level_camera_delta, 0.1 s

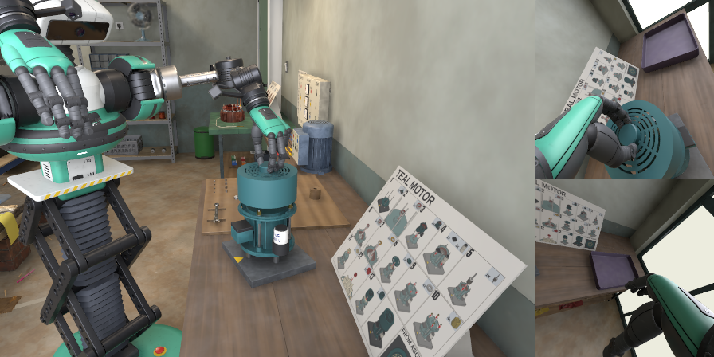R -313 115 550, 0 100 0, 80 0 -60, 96, tips 15 -12 123, 21 106 124, 4 106 125, -13 107 122, -28 104 102. L 0 273 831, 1 100 -1, -61 1 80, 32, tips 15 -22 124, 24 -68 126, 6 -68 125, -10 -42 56, -22 -42 51. Base. Camera 539, 0 35 94, 100 0 0

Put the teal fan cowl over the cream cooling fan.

R500500500r500500500 L499505500500500500485t502473492i498515496m500512496r499500501l501501501 B500500500
